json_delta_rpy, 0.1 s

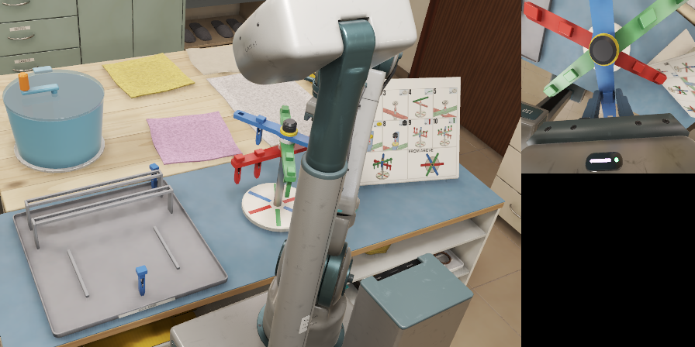R 452 -292 1081, 0 0 -100, 52 -86 0, 28. Base. Camera -497 534 1901, 65 -46 -60, -51 -85 10

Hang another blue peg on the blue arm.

{"arm": {"position": {"x": 0.1, "y": 0.0, "z": 8.0}}}
